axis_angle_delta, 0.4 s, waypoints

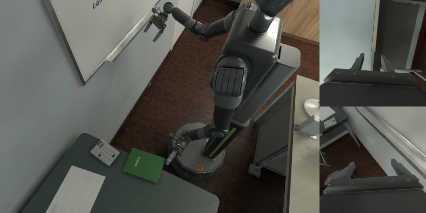R 631 -252 293, 35 57 -74, 84 -54 -2, 110. L 182 410 6, 23 97 1, 0 1 -100, 50. Camera 153 753 1113, 18 -51 -84, -91 -41 6

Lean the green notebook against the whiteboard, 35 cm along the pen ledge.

right position: 0.0 0.1 0.0; rotation: -0.59 -0.80 0.13 0.1
left position: 3.9 1.4 0.0; rotation: -0.79 0.39 0.47 0.4; gripper: 3.6
